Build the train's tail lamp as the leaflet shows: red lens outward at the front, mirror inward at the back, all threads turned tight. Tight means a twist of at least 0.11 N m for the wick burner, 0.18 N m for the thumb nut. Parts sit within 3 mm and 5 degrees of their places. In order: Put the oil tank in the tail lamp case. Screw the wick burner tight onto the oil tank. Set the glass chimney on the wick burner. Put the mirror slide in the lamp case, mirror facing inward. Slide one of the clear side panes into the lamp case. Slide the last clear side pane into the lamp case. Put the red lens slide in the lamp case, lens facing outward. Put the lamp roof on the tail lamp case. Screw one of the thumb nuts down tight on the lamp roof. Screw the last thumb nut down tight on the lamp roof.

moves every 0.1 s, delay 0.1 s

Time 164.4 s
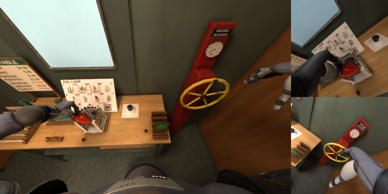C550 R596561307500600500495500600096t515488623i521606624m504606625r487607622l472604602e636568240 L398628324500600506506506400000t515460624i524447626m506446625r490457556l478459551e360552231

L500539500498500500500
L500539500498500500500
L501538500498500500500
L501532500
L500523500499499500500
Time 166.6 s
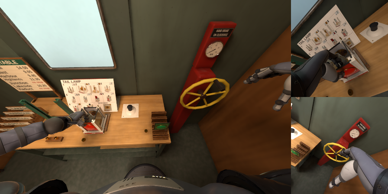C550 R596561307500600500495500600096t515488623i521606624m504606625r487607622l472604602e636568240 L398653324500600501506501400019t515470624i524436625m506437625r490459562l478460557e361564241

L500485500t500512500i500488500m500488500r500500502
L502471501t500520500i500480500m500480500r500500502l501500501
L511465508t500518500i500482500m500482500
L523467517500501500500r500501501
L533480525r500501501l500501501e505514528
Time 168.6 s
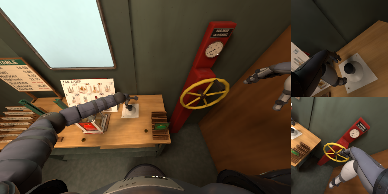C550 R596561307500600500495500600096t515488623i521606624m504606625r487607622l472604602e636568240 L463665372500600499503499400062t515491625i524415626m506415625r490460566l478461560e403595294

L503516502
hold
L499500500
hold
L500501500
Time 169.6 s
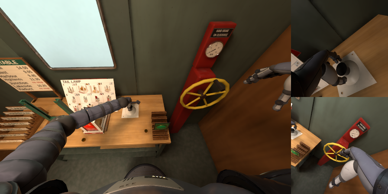C550 R596561307500600500495500600096t515488623i521606624m504606625r487607622l472604602e636568240 L464678373500600500504500400054t515488625i524419626m506418625r490460566l478461560e411601294

Lt501488499i499505500m500505499r500500498l501499498
Lt500497500i500502500m500502500r500500499l501500500
Lt501488498i499507499m500507499r500500498l501499498
L499500500t500503500i500505500m500504501r500500501l500500501
Li500505500m500504500
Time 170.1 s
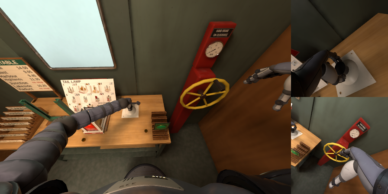C550 R596561307500600500495500600096t515488623i521606624m504606625r487607622l472604602e636568240 L464679373500600500504500400041t515480624i523424625m506424625r490460565l479461558e412602294

Lt500496500i500502500m500501500
Lt501483497i500506499m500505498r500500498l500500498
Lt502472493i499511497m500510496r500500497l501500497
Lt502474493i499513497m500511497
Lt502474492i498516496m500514496r500500497l501499497
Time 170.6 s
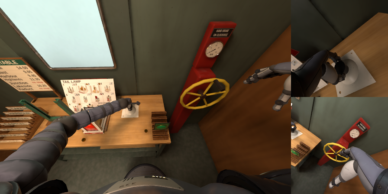C550 R596561307500600500495500600096t515488623i521606624m504606625r487607622l472604602e636568240 L464680373500600500504500400035t515477624i524426625m506427624r490460564l479461557e412602294

Lt502475493r500500497
Ll500500498
Lr500500497l500500498
hold
Lm500512497r500499497l500499498
L500497500
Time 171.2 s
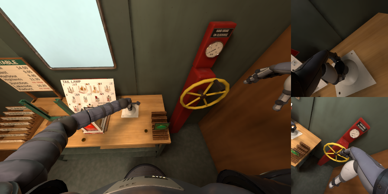C550 R596561307500600500495500600096t515488623i521606624m504606625r487607622l472604602e636568240 L464679373500600500504500400033t515477624i524428625m506428624r490460559l479460554e412602294

L500484500
L499469500r500499498l500499499e486485504
L498456499e481479505
L495449497
L493446496m500512496r499498499l500499499
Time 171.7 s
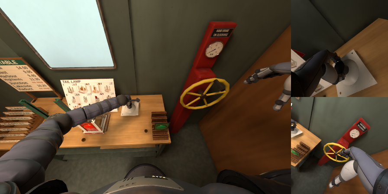C550 R596561307500600500495500600096t515488623i521606624m504606625r487607622l472604602e636568240 L464668373500600500504500400033t515476624i524428625m506428625r490459556l478459552e407597295

L491447495
L487449493e478477498
L482451491e475475495
L476455488e473477490
L471459485e471478485
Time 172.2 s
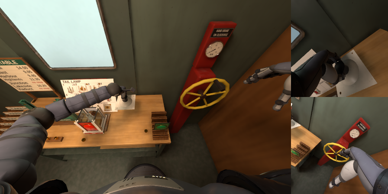C550 R596561307500600500495500600096t515488623i521606624m504606625r487607622l472604602e636568240 L457641370500600500504500400033t515476624i524428625m506428625r489457556l478458551e395585294

L465466482e468481478
L461473479e467482473
L457482477e467483467
L456490476e469484463
L454496475
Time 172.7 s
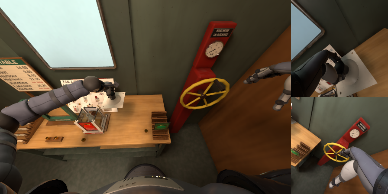C550 R596561307500600500495500600096t515488623i521606624m504606625r487607622l472604602e636568240 L439625360500600500504500400033t516476624i524428625m506428625r489457556l478458551e378575281

L454499475
L454500476
L455501476
L455501476
L457503477
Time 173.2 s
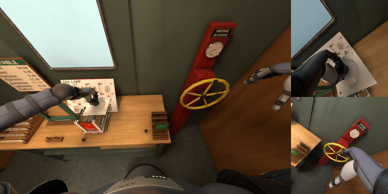C550 R596561307500600500495500600096t515488623i521606624m504606625r487607622l472604602e636568240 L414625346500600500504500400033t515476624i524428625m506428625r489457556l478458551e365567258

L466506481
L476509487
L488506493
hold
L500499500
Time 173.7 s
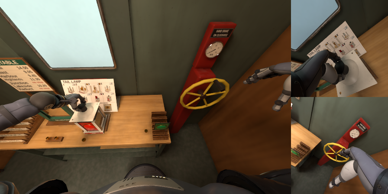C550 R596561307500600500495500600096t515488623i521606624m504606625r487607622l472604602e636568240 L398628338501600500504500400033t515476624i524428625m506428625r489457556l478458551e361561245

hold
L500499500500500501500
L501499500501500502500
L502500499503499503500
L502500499503498504500
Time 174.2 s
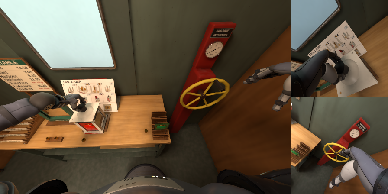C550 R596561307500600500495500600096t515488623i521606624m504606625r487607622l472604602e636568240 L398628338499600500504501400033t515476624i524428625m506428625r489457556l478458551e361561245

L501500499502499503500
L501502500501500502500
L500505499501500501500
L500505500
L500504500
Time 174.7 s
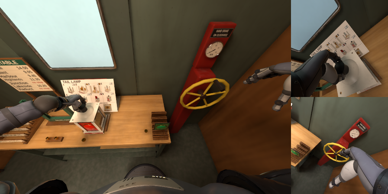C550 R596561307500600500495500600096t515488623i521606624m504606625r487607622l472604602e636568240 L398630338494600504505504400033t515476624i524428625m506428625r489457556l478458551e361562245

hold
hold
hold
hold
L500499499500499500500
L500500499
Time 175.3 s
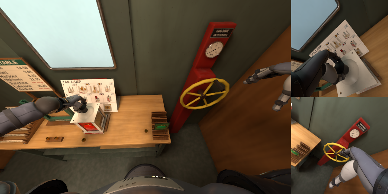C550 R596561307500600500495500600096t515488623i521606624m504606625r487607622l472604602e636568240 L398631338495600504505504400033t515476624i524428625m506428625r489457556l478458551e361562245

L500502499
L500504499
L500504499
L501504500
L501503500
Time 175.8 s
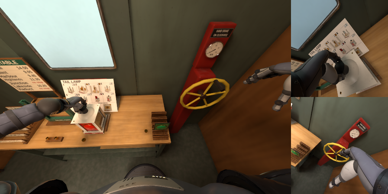C550 R596561307500600500495500600096t515488623i521606624m504606625r487607622l472604602e636568240 L398633338495600504506504400033t515476624i524428625m506428625r489457556l478458551e361562245

L500503500
L500504500
L501504500
L501504499
L500502499
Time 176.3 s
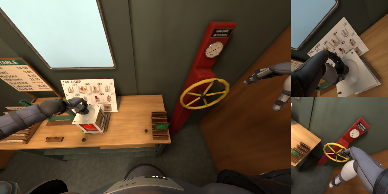C550 R596561307500600500495500600096t515488623i521606624m504606625r487607622l472604602e636568240 L398636338495600504506504400033t515476624i524428625m506428625r489457556l478458551e361563246

hold
L500500500
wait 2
Lt500487497i499507499m500506498
Lt500501500i500501500m500501500
Lt500502500i500499500m500499500
Lt500502500i500497500m500497500
L500501499t500503500i500496500m500496500
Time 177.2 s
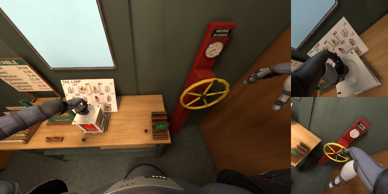C550 R596561307500600500495500600096t515488623i521606624m504606625r487607622l472604602e636568240 L398636338494600504506505400036t515479624i524427625m506427625r489457556l478458551e361564246

Lt500508500i500491500m500492500r500501502l500501501
Lt500513500i500489500m500489500r501504504l501502505
Li500492500r500501505l500501503
Lr500501503l501502505
Lr500499505l500500503
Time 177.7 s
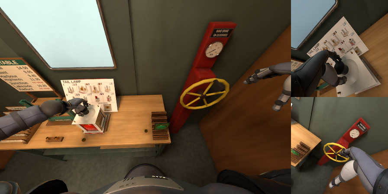C550 R596561307500600500495500600096t515488623i521606624m504606625r487607622l472604602e636568240 L398637338494600504506504400059t515490624i524416625m506416625r490460559l478459554e361564246

hold
Ll500500502
Lr500500502
hold
L501491500t500493501i500506501m500508501r500501502l501501502
